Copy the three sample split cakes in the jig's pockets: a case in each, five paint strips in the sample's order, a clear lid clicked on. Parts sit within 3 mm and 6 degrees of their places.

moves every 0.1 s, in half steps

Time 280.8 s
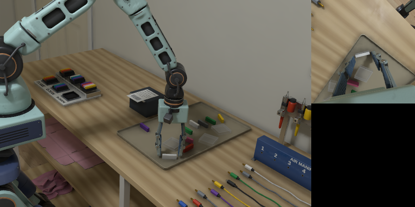C527 R524686526500600500400500497060e471546522

hold
hold
hold
hold
R500492500500500500495
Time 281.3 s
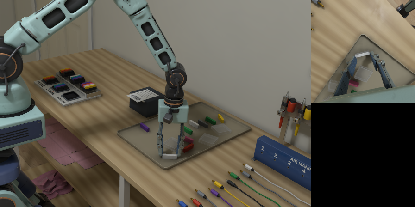C527 R524686526500600500400500497049e471546522

R500480500
R498462500
R494448504500498500500
R480438520500494500500
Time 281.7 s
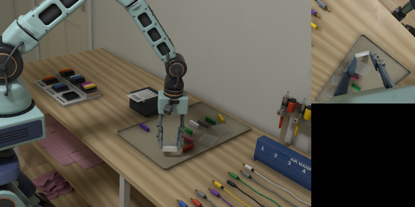C527 R523676527501600500400501495049e467541521

R462436538498492502500
R444450558498492502500
R430470570500492502500
R424486576500490500500
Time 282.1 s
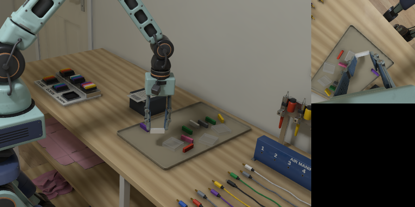C527 R511667540501600500401501489049e455532525

R422496578500490500500e454482538
R422500578500490502500e456486538
R424500578500488502500
R424500576500488502500
